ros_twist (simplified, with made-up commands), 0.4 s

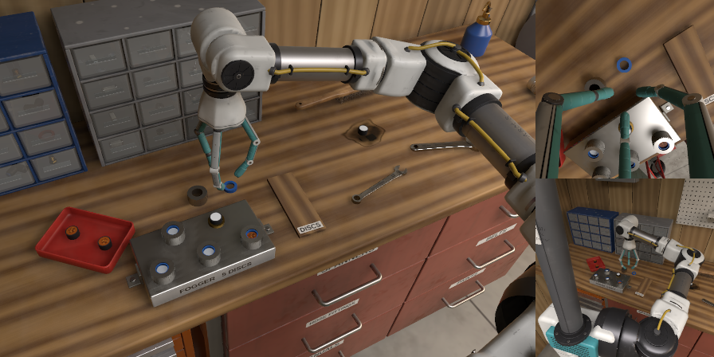R 612 8 85, -1 1 -100, -97 -26 0, 39, tips 0 -26 200, 23 13 200, -23 13 200. Camera 64 313 725, 56 -42 -72, -57 -82 4

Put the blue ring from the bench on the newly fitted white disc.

twist: {linear: {x: 0.054, y: -0.049, z: -0.106}, angular: {x: 0.00, y: 0.00, z: 0.00}}
gripper: {position: 0.039}
thumb: {thumb_x: 0.000, thumb_y: 0.000, thumb_z: 0.000}
index: {index_x: 0.000, index_y: 0.000, index_z: 0.000}
middle: {middle_x: 0.000, middle_y: 0.000, middle_z: 0.000}
